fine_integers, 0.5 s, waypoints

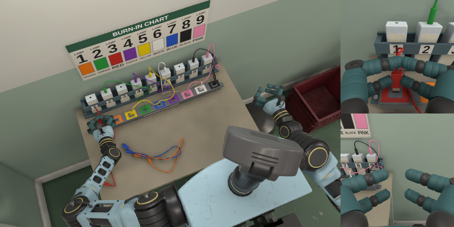R 420 -362 978, 100 0 -8, 0 -100 0, 21, tips 19 -19 109, 19 19 109, -19 19 109, -19 -19 109. L 592 326 884, 97 1 -23, 1 -100 1, 0, tips 19 10 105, 19 1 108, -19 -14 110, -19 12 110. Base. Camera -37 220 2125, 39 -14 -91, -37 -93 -1
41970,-36242,97757,-23129,-89,-21248,2118,1858,-1881,10923,1857,1857,10873,-1857,1918,10919,-1857,-1905,10906,59178,32616,88395,24609,162,19507,0,1855,1032,10539,1857,139,10761,-1857,-1412,10950,-1857,1172,10972,0,0,0

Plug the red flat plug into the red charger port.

42004,-36242,97752,-23127,-76,-21239,2117,1857,-1883,10919,1857,1859,10863,-1857,1921,10909,-1857,-1870,10917,59218,32714,86785,25343,174,18387,0,1855,-93,9640,1857,1898,8594,-1857,970,8654,-1857,-1212,8576,1,-3,-1
